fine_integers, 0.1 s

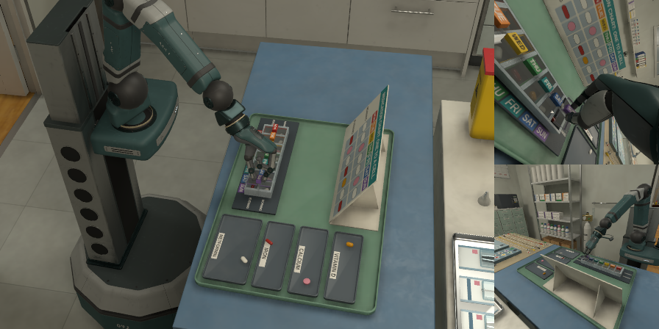R 501 -230 64, 2 -40 -92, 100 1 2, 3, tips 15 32 124, 16 57 126, 6 44 69. Base. Camera 780 -1377 1275, -19 69 -70, 97 23 -3
50142,-22962,6417,19836,19957,-3915,301,1521,3228,12438,1589,5657,12595,631,4401,6878,0,0,0

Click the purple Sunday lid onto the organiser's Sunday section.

50142,-22955,5694,19825,19972,-3886,0,1592,3792,12291,1688,5143,12465,626,4394,6945,-3,0,2
